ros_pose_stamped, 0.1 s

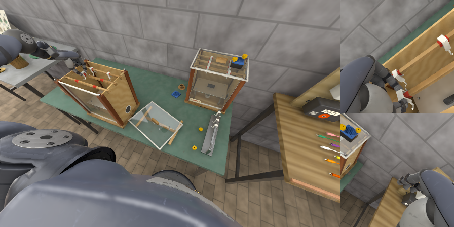R 496 -355 1274, 0 0 -100, 100 0 0, 96, tips 15 -12 123, 21 106 124, 4 106 125, -13 107 122, -28 104 102. L 440 655 1032, 3 1 -100, -100 2 -3, 6, tips 15 -31 124, 16 -59 125, 6 -45 63, -10 -43 56, -22 -42 51. Base. Head 21 56. Camera 116 25 1418, 52 20 -83, 36 -93 0
right_pose: {position: {x: 0.4965, y: -0.3552, z: 1.2739}, orientation: {x: -0.707, y: -0.707, z: 0.000, w: 0.000}}
right_gripper: {position: 0.0960}
right_thumb: {thumb_x: 0.0150, thumb_y: -0.0121, thumb_z: 0.1231}
right_index: {index_x: 0.0211, index_y: 0.1057, index_z: 0.1242}
right_middle: {middle_x: 0.0040, middle_y: 0.1063, middle_z: 0.1253}
right_ring: {ring_x: -0.0125, ring_y: 0.1067, ring_z: 0.1216}
right_little: {little_x: -0.0281, little_y: 0.1044, little_z: 0.1022}
left_pose: {position: {x: 0.4399, y: 0.6549, z: 1.0322}, orientation: {x: -0.699, y: 0.715, z: -0.005, w: 0.013}}
left_gripper: {position: 0.0060}
left_thumb: {thumb_x: 0.0148, thumb_y: -0.0307, thumb_z: 0.1239}
left_index: {index_x: 0.0160, index_y: -0.0585, index_z: 0.1252}
left_middle: {middle_x: 0.0065, middle_y: -0.0448, middle_z: 0.0627}
left_ring: {ring_x: -0.0099, ring_y: -0.0429, ring_z: 0.0563}
left_little: {little_x: -0.0219, little_y: -0.0421, little_z: 0.0512}
base: {forward: 0.0000, left: 0.0000, turn_left: 0.000}
head: {pan: 0.365, tilt: 0.985}

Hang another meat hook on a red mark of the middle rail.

right_pose: {position: {x: 0.4964, y: -0.3553, z: 1.2738}, orientation: {x: -0.707, y: -0.707, z: 0.000, w: 0.000}}
right_thumb: {thumb_x: 0.0149, thumb_y: -0.0120, thumb_z: 0.1231}
left_pose: {position: {x: 0.4399, y: 0.6539, z: 1.0272}, orientation: {x: -0.699, y: 0.715, z: -0.005, w: 0.013}}
left_gripper: {position: 0.0000}
left_thumb: {thumb_x: 0.0156, thumb_y: -0.0412, thumb_z: 0.1209}
left_index: {index_x: 0.0176, index_y: -0.0481, index_z: 0.1215}
left_middle: {middle_x: 0.0064, middle_y: -0.0443, middle_z: 0.0629}
left_ring: {ring_x: -0.0101, ring_y: -0.0427, ring_z: 0.0560}
left_little: {little_x: -0.0216, little_y: -0.0421, little_z: 0.0513}
head: {pan: 0.363, tilt: 0.984}
